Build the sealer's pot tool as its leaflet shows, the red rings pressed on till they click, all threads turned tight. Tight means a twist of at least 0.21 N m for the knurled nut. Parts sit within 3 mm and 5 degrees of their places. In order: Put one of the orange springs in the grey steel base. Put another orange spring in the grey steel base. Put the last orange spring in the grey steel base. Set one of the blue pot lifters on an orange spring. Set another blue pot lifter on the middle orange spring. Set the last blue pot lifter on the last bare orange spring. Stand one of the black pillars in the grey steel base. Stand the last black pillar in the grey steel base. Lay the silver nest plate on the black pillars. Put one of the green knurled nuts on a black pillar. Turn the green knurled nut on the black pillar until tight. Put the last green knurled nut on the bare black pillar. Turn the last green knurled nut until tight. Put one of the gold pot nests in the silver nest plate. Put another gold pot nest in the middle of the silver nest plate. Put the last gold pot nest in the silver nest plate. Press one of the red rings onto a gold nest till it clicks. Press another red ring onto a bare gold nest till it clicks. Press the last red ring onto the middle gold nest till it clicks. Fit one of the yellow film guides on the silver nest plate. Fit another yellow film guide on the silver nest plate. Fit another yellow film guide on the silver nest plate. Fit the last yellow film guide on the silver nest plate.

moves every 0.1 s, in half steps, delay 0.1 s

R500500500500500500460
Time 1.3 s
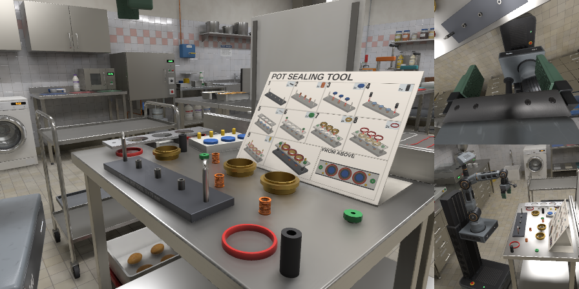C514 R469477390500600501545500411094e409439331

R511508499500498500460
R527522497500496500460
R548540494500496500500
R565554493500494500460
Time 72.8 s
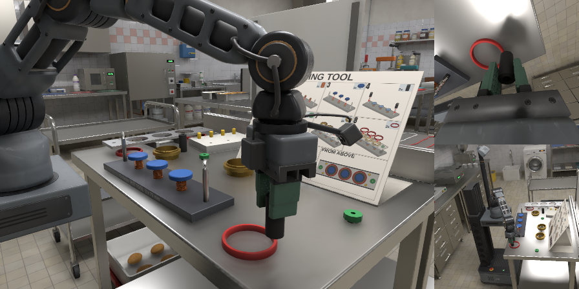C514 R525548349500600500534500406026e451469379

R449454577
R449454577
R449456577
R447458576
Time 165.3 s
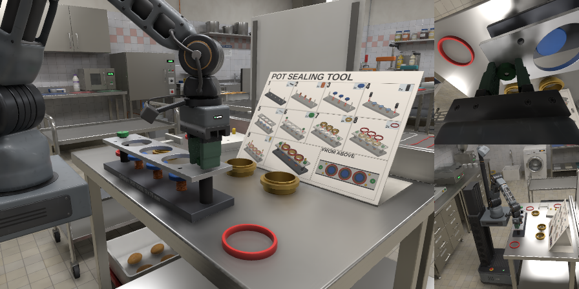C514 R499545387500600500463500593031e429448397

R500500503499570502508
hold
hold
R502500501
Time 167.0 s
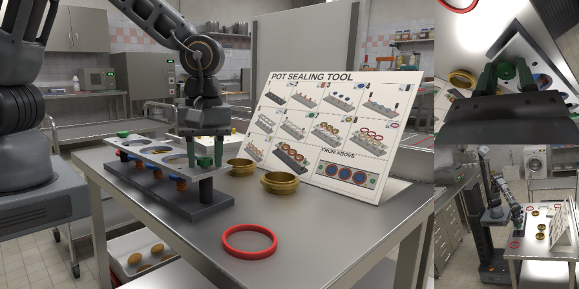C514 R499545387500600500402500480039e429448397

R500500500502376501500
R500500500500376500500
R500500500501376498500
R500500500500376500500
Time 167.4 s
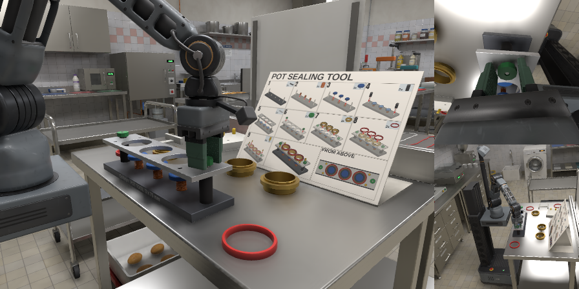C514 R499545387500600500465500406039e429448397

R500500500500378500500
R500500500502378501500
R500500500502376501500
R500500500500376500500
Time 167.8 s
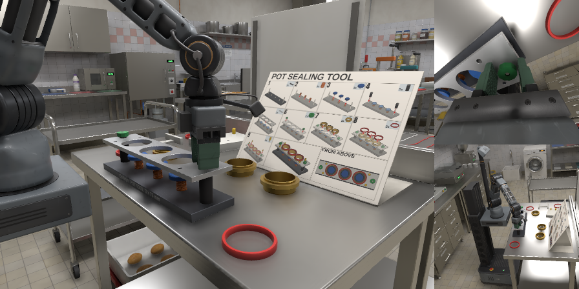C514 R499545387500600500541500409039e429448397

R500500500501376498500
R500500500501378498500
R500500500500378500500
R500500500500376500500
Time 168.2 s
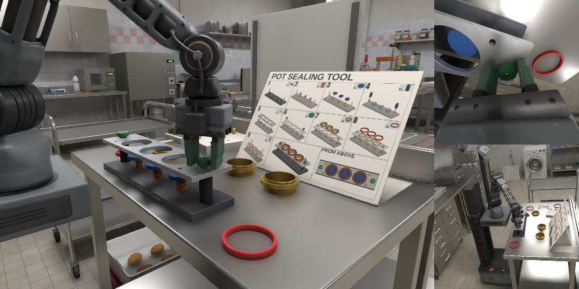C514 R499545387500600500597500476039e429448397

R500498500500376500500
R500500500500376500488
R500500500502376501500
R500500500502386501500
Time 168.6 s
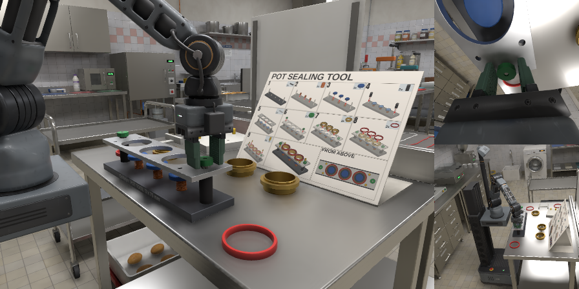C514 R499545387500600499579500561039e429448397

R500500500500428500500
R502500501501472498500
hold
R502500501500500500496
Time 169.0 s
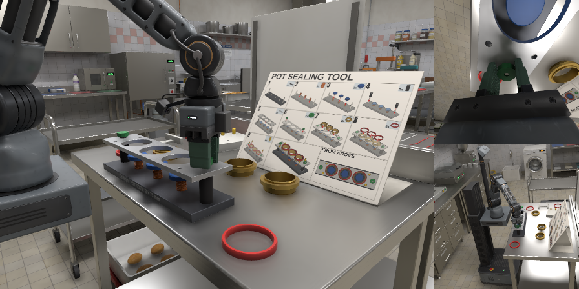C514 R499545387500600500535500594029e429448397

hold
hold
R502500501500548500500
R502500501498594499500
R502500501498614499500
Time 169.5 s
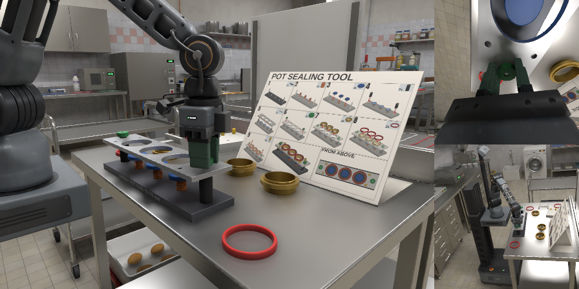C514 R499545387500600500554500584029e429448397

R502500501500616500500
R500500500499616502500
R500500500499616502500
R500500500499616502500
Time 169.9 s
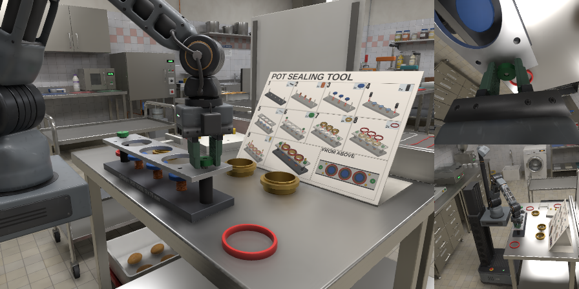C514 R499545387500600500599500516029e429448397

R500500500499616502500
R499500502499614502500
R499500502499614502500
R499500502499614502500
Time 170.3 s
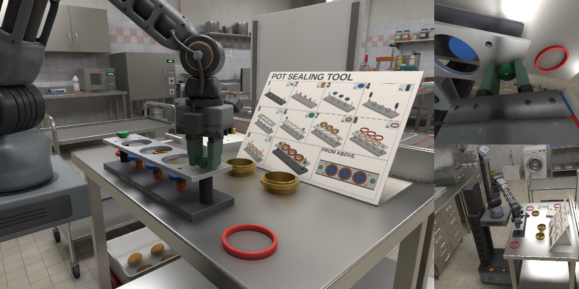C514 R499545387500600500578500437029e430448397

R499500502499614502500
R499500502500614500500
R499500502500616500500
R499500502499616502500
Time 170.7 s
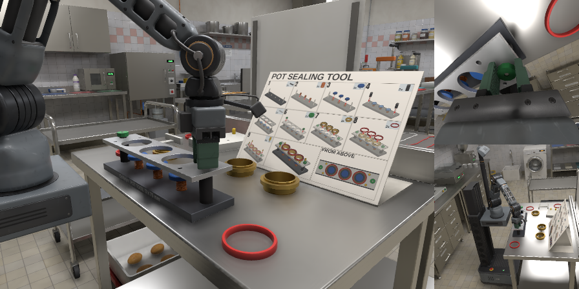C514 R499545387500600500517500401029e430448397

R499500502499614502500
R497500503499614502500
R497500503500614500500
R497500503499614502500
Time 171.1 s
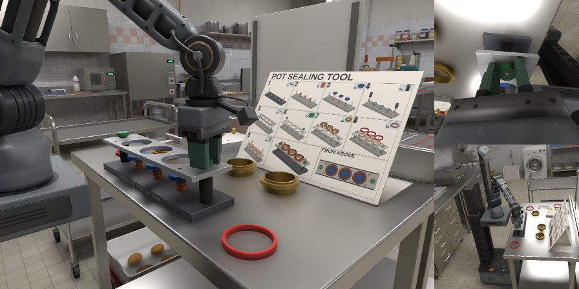C514 R499545387500600501430501429029e429448397

R499500504499616502500
R499500504499616502500
R499500504500614500500
R500500503500614500500
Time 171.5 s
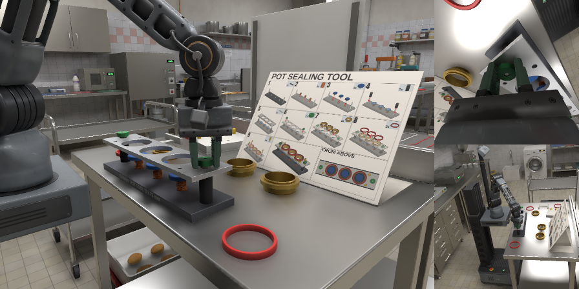C514 R499545387500600500400500494029e429448397

R500500503499614502500
R500500503499614502500
R500500503500614500500
R500500503498616499500
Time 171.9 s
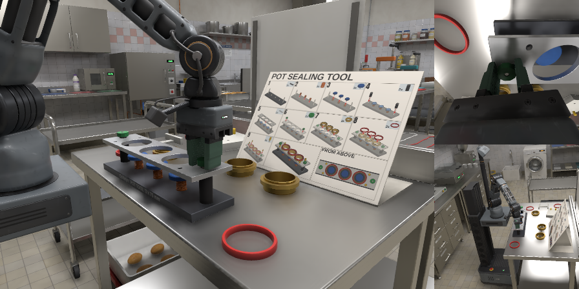C514 R499545387500600500436500577029e429448397

R500500503498608499510
R500500503500568500500
R500500503500526500500
R502500501
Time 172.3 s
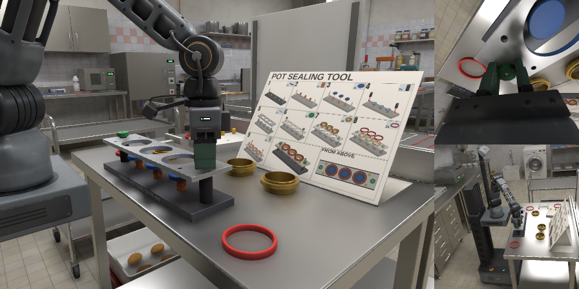C514 R499545387500600500492500600039e429448397

hold
hold
hold
R500500500500450500500
R500500500500400500500
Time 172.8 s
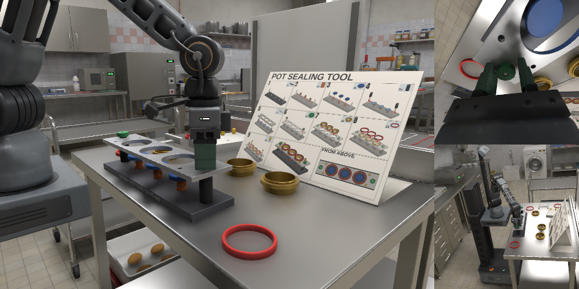C514 R499545387500600500489500599039e429448397

R500500500500378500500
R500500500500376500500
R500500500502376501500
R500500500502376501500
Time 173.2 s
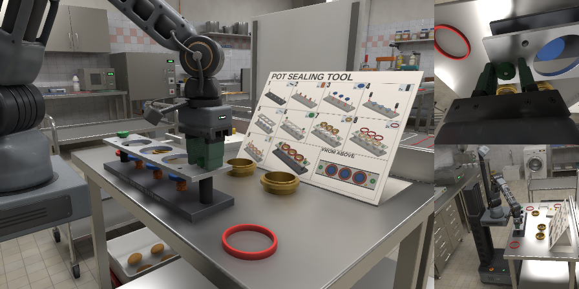C514 R499545387500600500423501564039e429448397

R500500500501378498500
R500500500501378498500
R500500500500376500500
R500500500502376501500
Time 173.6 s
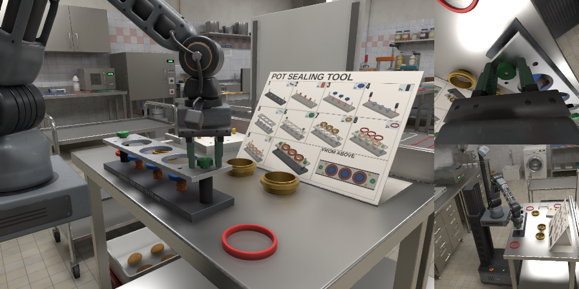C514 R499545387501600500402501480039e429448397

R500500500502376501500
R498500499500378500500
R500500500500378500500
R500500500500376500500
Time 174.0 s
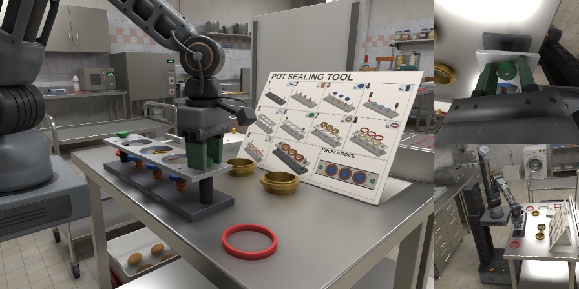C514 R499545387500600500455500411039e430448397

R500500500502376501500
R500500500502376501500
R500500500501378498500
R500500500501378498500
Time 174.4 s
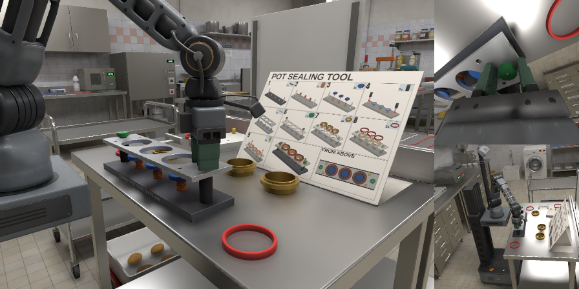C514 R499545387499600500542500409039e430448397

R500500500500376500500
R500500500500376500500
R500500500500376500500
R500498500500378500500
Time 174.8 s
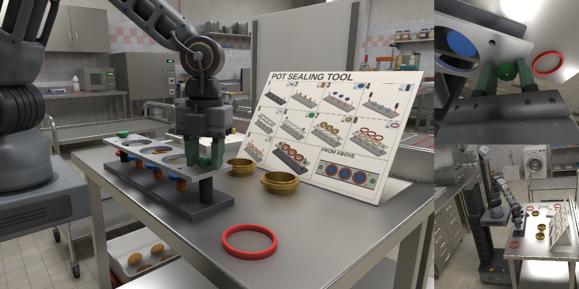C514 R499546387500600500599500487039e430448397

R500500500502378501500
R500500500502376501487
R500500500501376498500
R500500500501384498500
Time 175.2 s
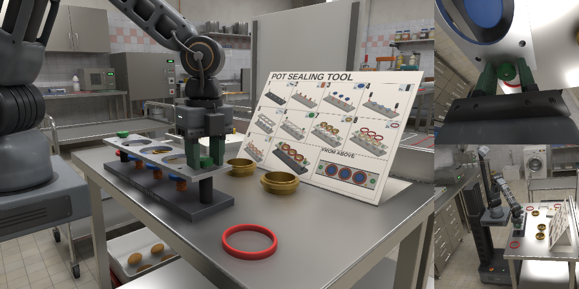C514 R499546387499600500579501561039e430448397

R500500500500426500500
hold
R502500501500496500500
R502500501500500500495
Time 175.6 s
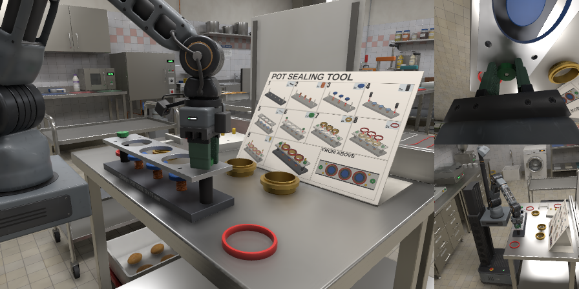C514 R499545387500600500535500594030e429448397

hold
hold
R502500501500548500500
R502500501500594500500
R502500501500614500500
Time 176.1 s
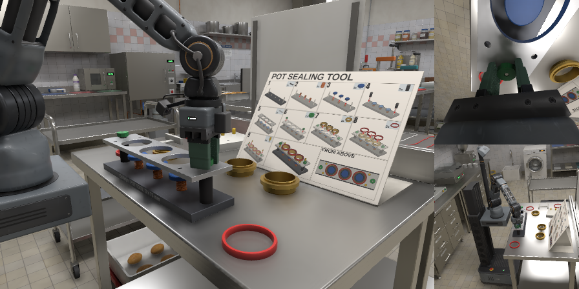C514 R499545387500600500546500589029e430448397

R500500503500616500500
R499500502498618499500
R499500502497618500500
R499500502499616502500
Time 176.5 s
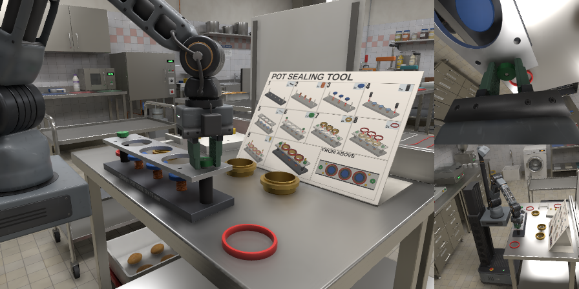C514 R499545387500600500599500516029e429448397

R499500502500616500500
R499500502500616500500
R499500502500616500500
R499500502500616500500
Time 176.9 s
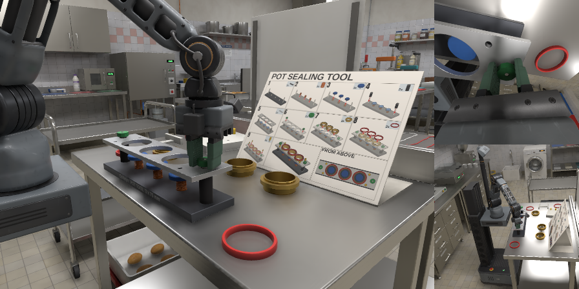C514 R499546387500600500584500446029e430448397

R499500502500616500500
R499500502500616500500
R499500502499616502500
R499500502499616502500
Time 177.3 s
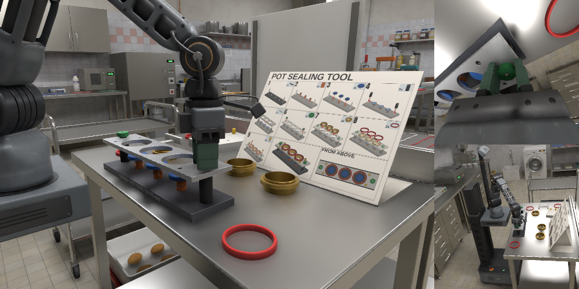C514 R499546387500600500506500400029e430448397

R499500502500616500500
R499500502500616500500
R499500502500616500500
R500500503499616502500
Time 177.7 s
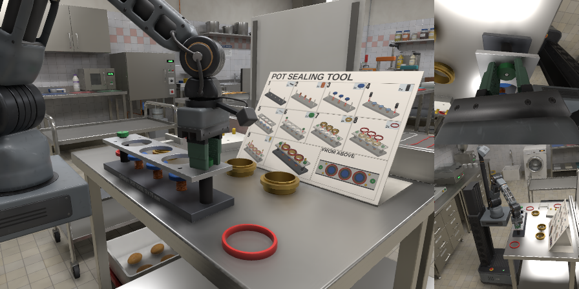C514 R499546387500600501430501429029e430448397

R500500503499614502500
R500500503499614502500
R500500503497616500500
R500500503497616500500
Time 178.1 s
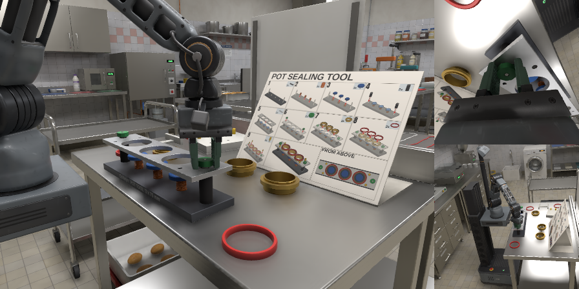C514 R499546387500600501400500493029e430448397

R500500503500616500500
R500500503500616500500
R500500503500616500500
R500500503500616500500
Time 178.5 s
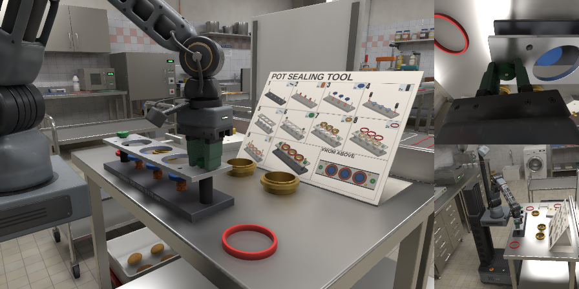C514 R499546387500600500428500570029e430448397

R500500503500608500510
R500500503500570500500
hold
hold
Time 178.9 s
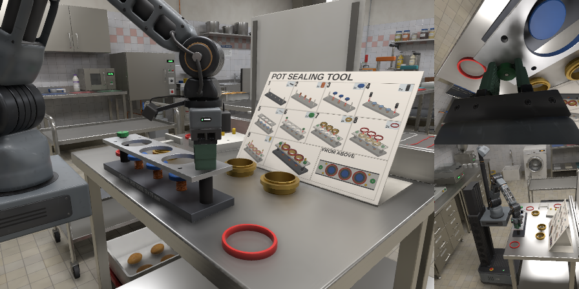C514 R499546387500600500492500600029e430448397

hold
hold
hold
hold
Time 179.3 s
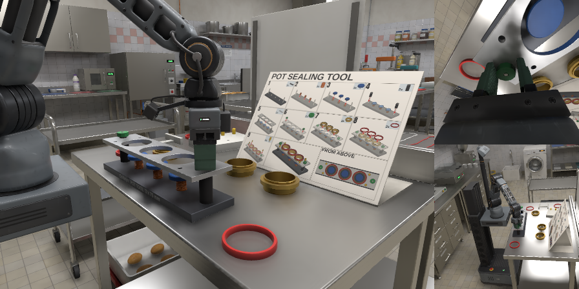C514 R499546387500600500492500600039e430448397

hold
hold
R500500500500450500500
R500500500500400500500
R500500500500378500500
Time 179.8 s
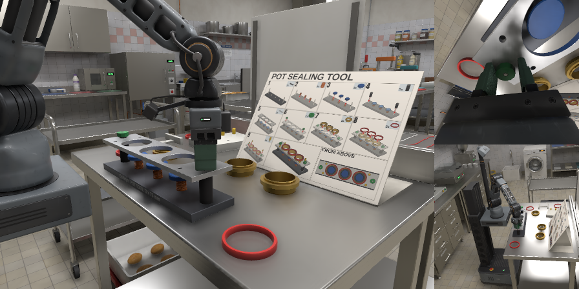C514 R499546387500600500479500598039e430448397

R500500500500378500500
R500500500500378500500
R500500500502376501500
R500500500502376501500
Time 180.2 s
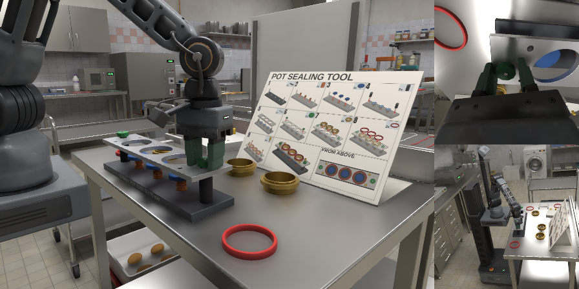C514 R499546387500600500411501546039e430448397

R500500500503378500500
R500500500501378498500
R500500500500376500500
R500500500500376500500
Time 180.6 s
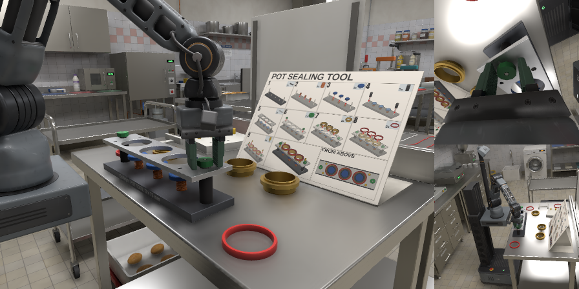C514 R499546387500600500414501449039e430448397

R500500500502376501500
R500500500502376501500
R500500500500378500500
R500500500501378498500
